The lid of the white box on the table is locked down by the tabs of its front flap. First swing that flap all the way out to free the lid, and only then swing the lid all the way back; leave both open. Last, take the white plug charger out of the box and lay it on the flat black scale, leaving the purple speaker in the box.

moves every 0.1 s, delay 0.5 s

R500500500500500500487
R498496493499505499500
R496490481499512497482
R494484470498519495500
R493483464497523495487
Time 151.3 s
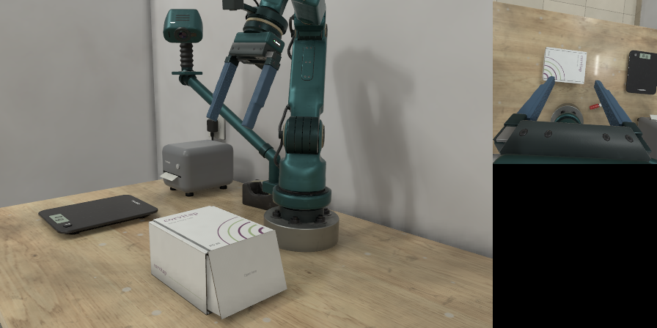C512 R492519416465591476434494575080

R492484462497524495500
R492487461497524495486
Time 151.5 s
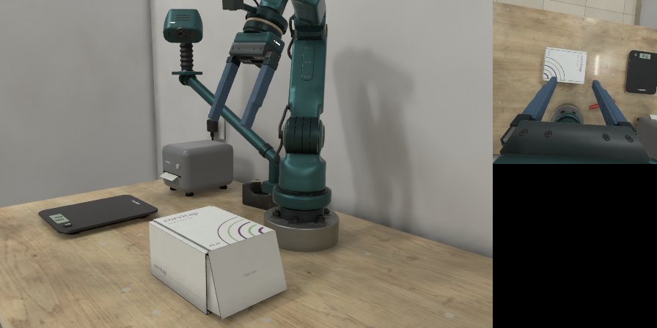C512 R492519416465591476435495575067

R492490459497524495500
R491494459496524496487
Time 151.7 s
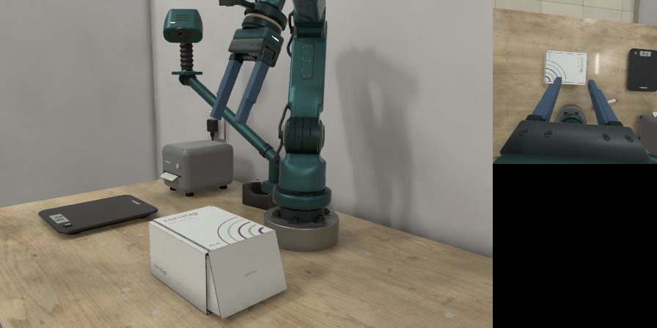C512 R491517411465591479442497581053

R491499459496524496500
R491504460496524496487
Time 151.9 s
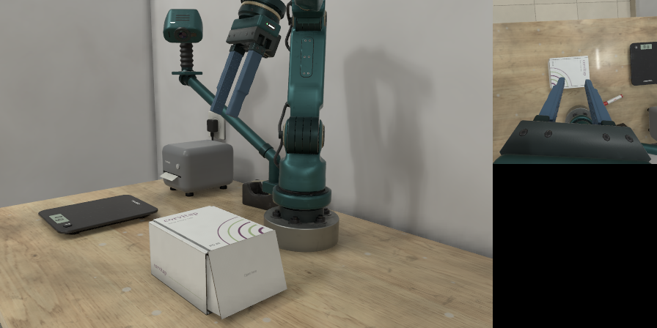C512 R490514405465592482454500589040

R492511461497524496500
R493517464497524496500
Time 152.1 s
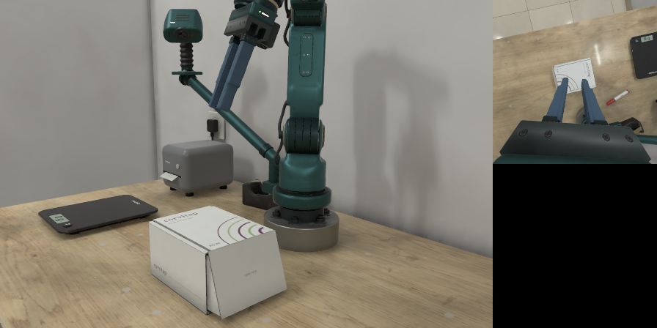C512 R488512398466593486467502594026

R493524467498524495500
R494528472498524495500
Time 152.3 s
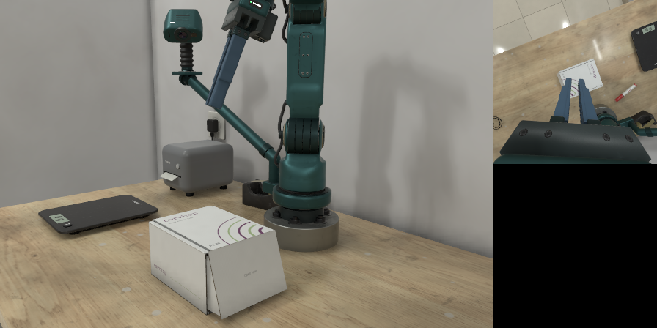C512 R487511391466594489480504598013

R495532476499524494500
R496534480500524494500
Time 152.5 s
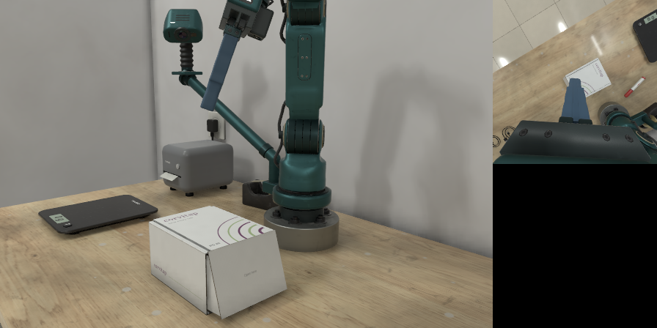C512 R485512385468594492495506600000

R496536483500523494500
R497537486500523494500
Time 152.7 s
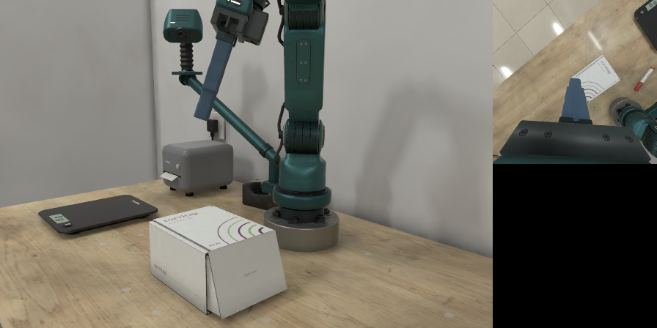C512 R484516379469595496509507599000

R498538489500523494500
R498538491501524494500
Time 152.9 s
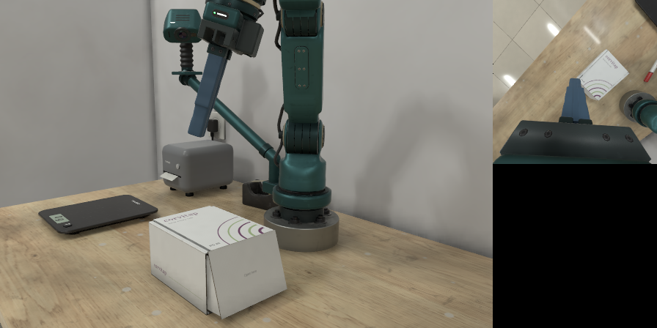C512 R483521375472596499523507597000

R498538492501524493500
R499538494502524493500
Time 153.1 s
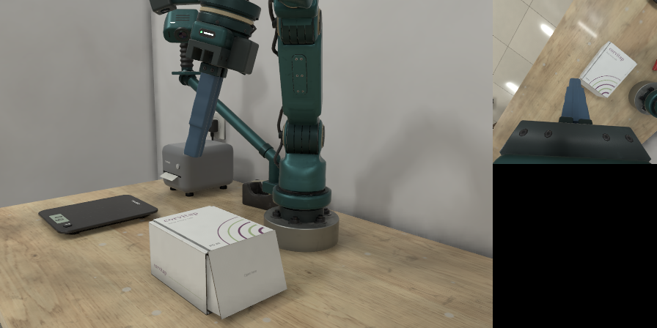C512 R483527372476597504537506593000

R499541495502523493500
R500545496502523494500
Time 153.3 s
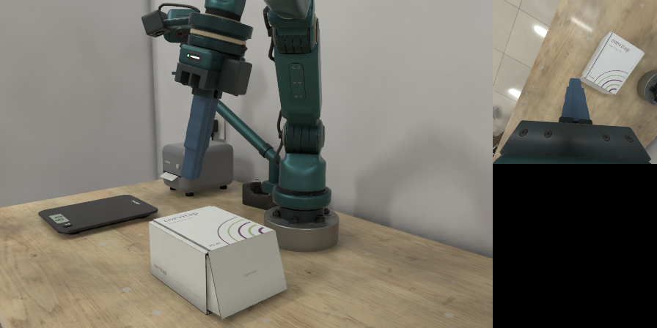C512 R482532370479598506546505589000

R499547497502520494500
R499546498502515495500
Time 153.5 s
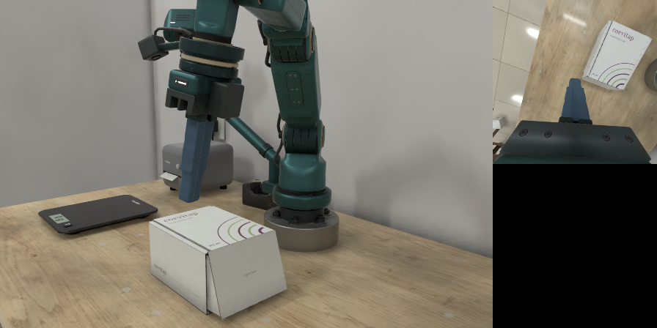C512 R482540369485598510561501580000

R500536498502509497500
R500521499
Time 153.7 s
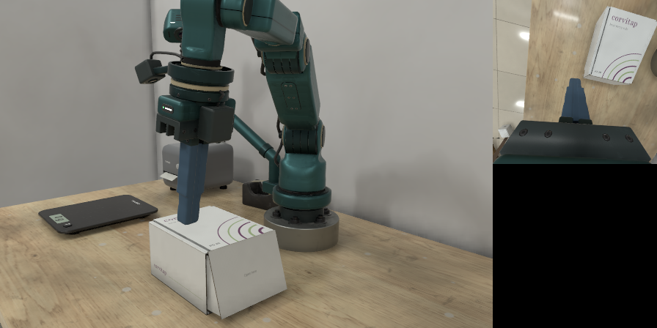C512 R482546368490599513571498570000

hold
hold
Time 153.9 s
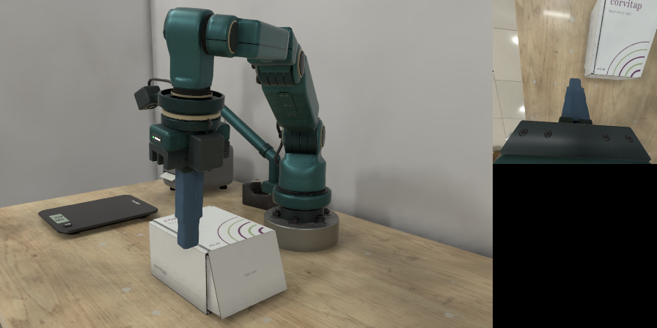C512 R482554367496599515579494561000

hold
R501502501
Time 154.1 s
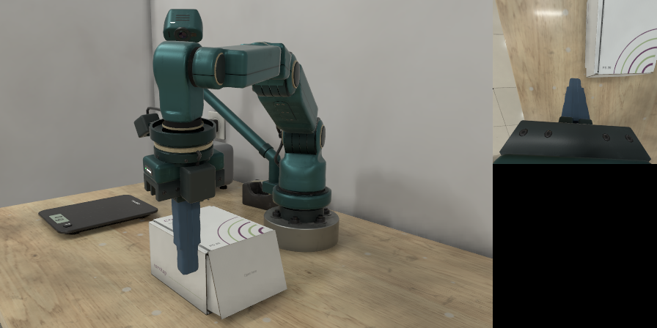C512 R482562367499599517583491555000

R505515507502500498500
R509527513504501496500
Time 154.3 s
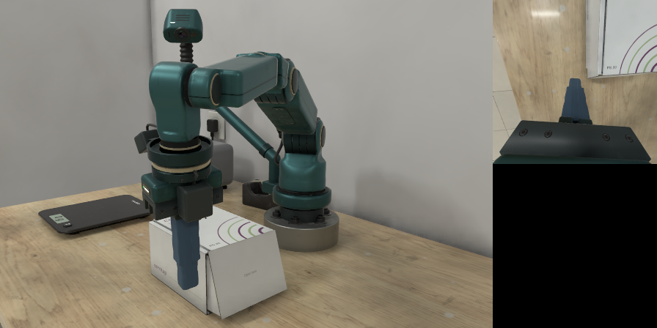C512 R482563367500599517584491554000

R511532515504501496500
R511527513503501497500
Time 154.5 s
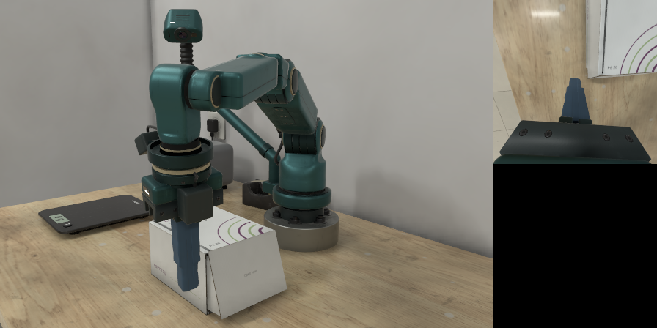C512 R482564367499599517584491554000

R509518510
R509509506501500499500
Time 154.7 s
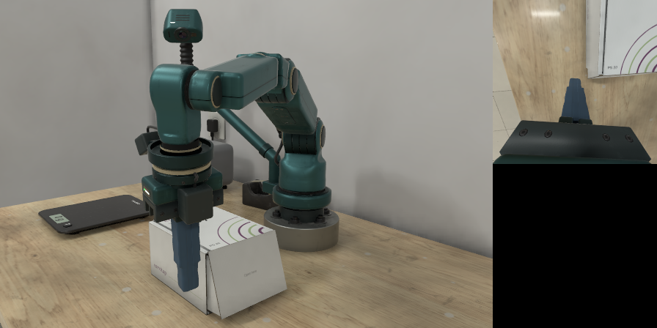C512 R482565367500598517584491554000

R509503501
R510500496500500500500
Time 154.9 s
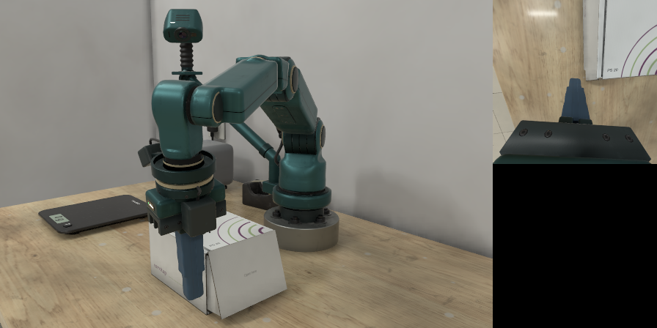C512 R484570370503598520584487553000

R512498491500500501500
R515497488500500502500
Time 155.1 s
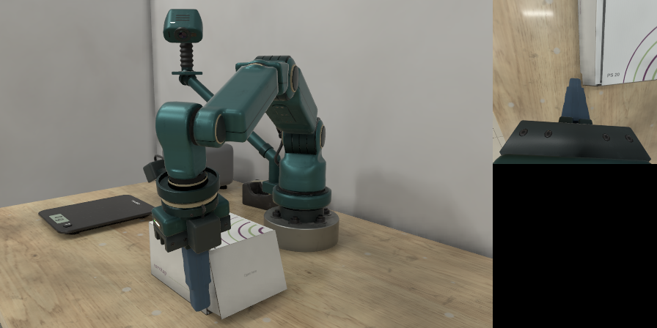C512 R486574372504598521584485553000

R517494486500500502500
R517493486500500502500
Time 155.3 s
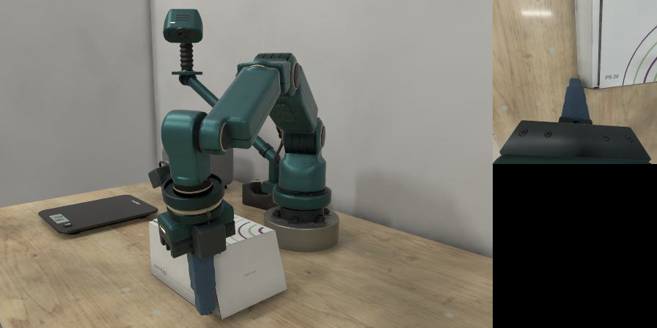C512 R487575372504598522584485553000

R516490487500500502500
R515489488500500503500
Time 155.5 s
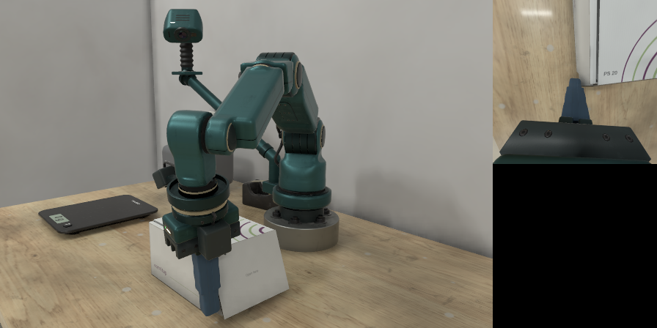C512 R489575371504598522584485553000

R514487489500499503500
R513485490501499503500
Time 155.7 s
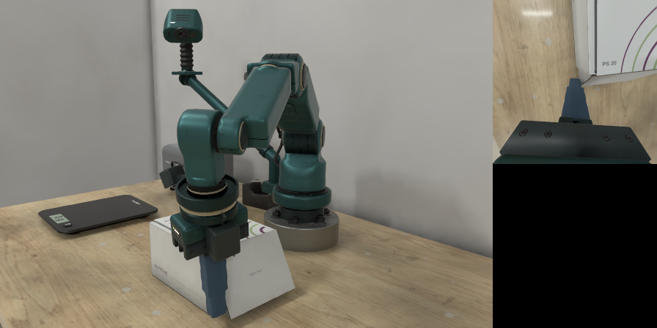C512 R491574370503598522584486553000

R512484491501499503500
R512483492501500504500
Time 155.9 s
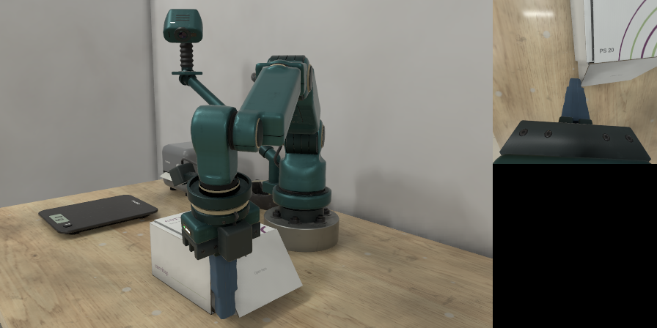C512 R494573367501598522584487553000

R511481493501500504500
R509481495500500504500
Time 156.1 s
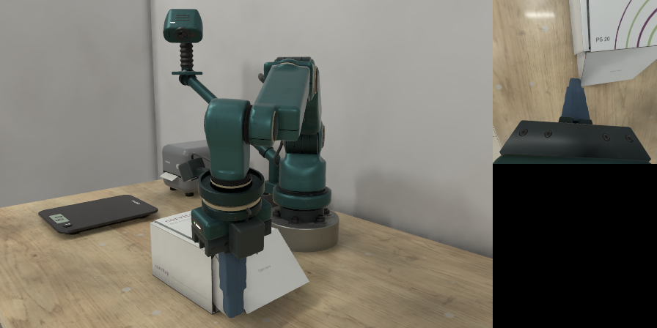C512 R496571365500598522584489553000

R505486497
R503493499
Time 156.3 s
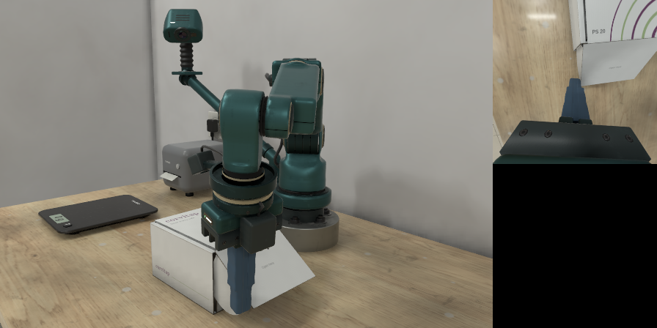C512 R499568363497597523584490554000

hold
hold
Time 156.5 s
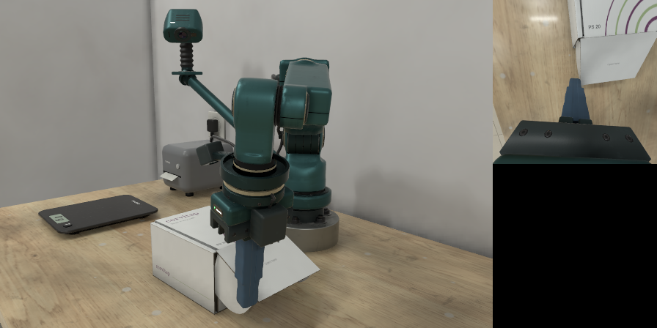C512 R501565362494597523584492554000

R503507493500492502500
R506514487501485504500
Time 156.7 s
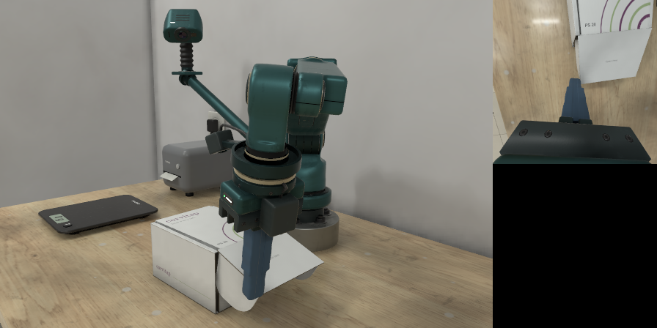C512 R502562361492597523584494554000

R507521489505482508500
R507524499509485512500
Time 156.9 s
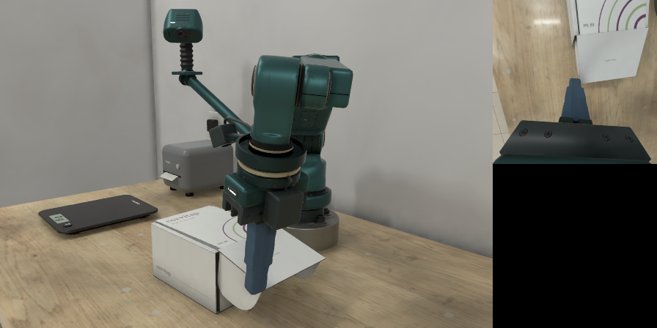C512 R502561361492597523584494554000

R507522513513490515500
R509518523515494516500
R510510529513497515500
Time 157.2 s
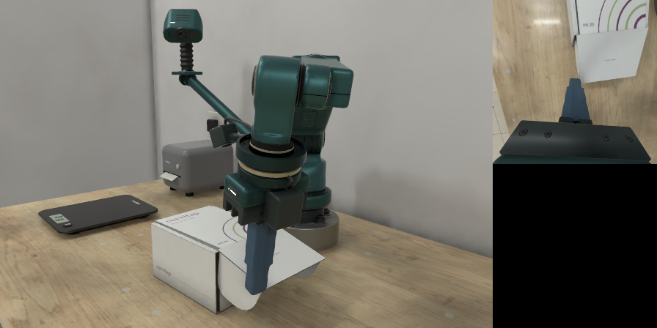C512 R502562360491597522582495557000

R510503528511499512500
R509490520506499508500
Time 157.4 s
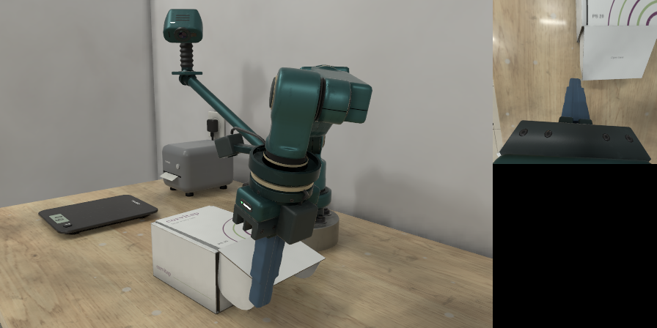C512 R503565358486596523577496564000

R508480510502499505500
R507473502
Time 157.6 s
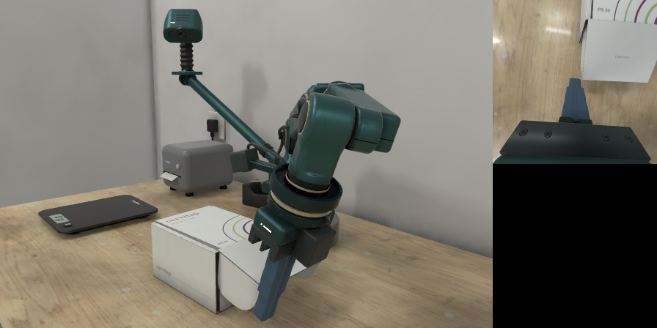C512 R505570361474592530572498569000

R505471498499499502500
R503472498499499501500
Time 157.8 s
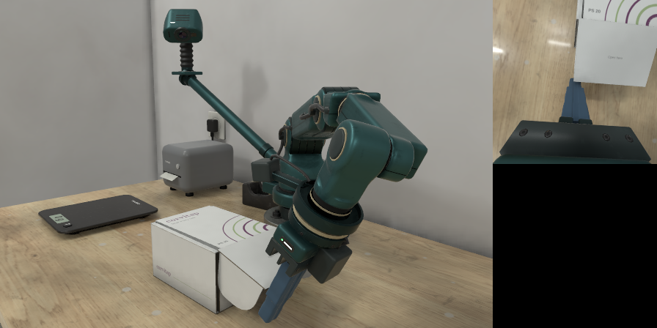C512 R507571365465586536571499570000

R501473499499499501500
R499476501499499501500
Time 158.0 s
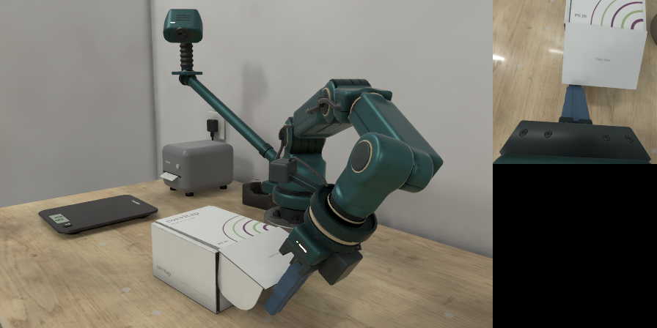C512 R508570369461583539571500571000

R498476502499498501500
R496469504498497500500
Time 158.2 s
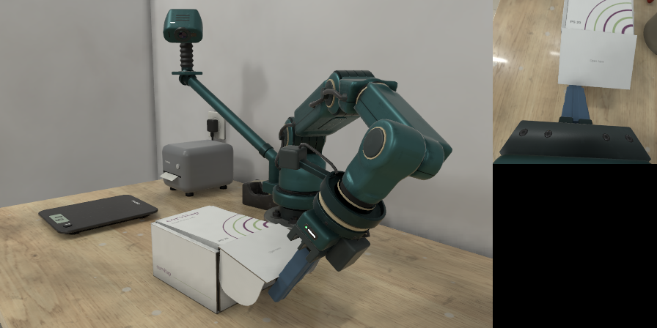C512 R509566369459583538570501571000

R495459506497495500500
R492449509497493500500
